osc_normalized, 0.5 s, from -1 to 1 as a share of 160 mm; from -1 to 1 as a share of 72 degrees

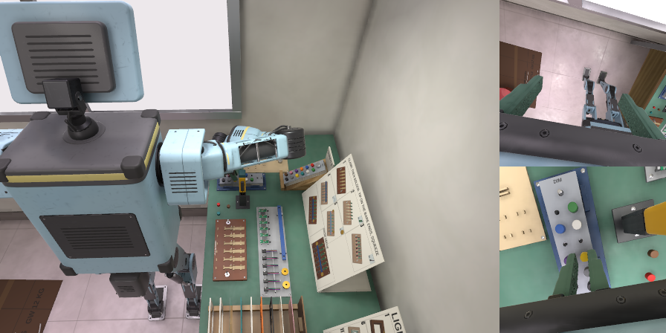R 264 -366 64, 1 -25 -97, -100 2 -1, 16. L 418 261 475, 0 0 -100, 0 -100 0, 110. Base. Camera -574 -401 1146, 63 -2 -77, -3 -100 0

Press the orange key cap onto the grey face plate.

[0.329, -0.462, 0.159, 0.019, -0.167, -0.350, 0.71, 0.000, 0.000, 0.000, 0.000, 0.000, 0.000, -1.00, 0.000, 0.000, 0.000]
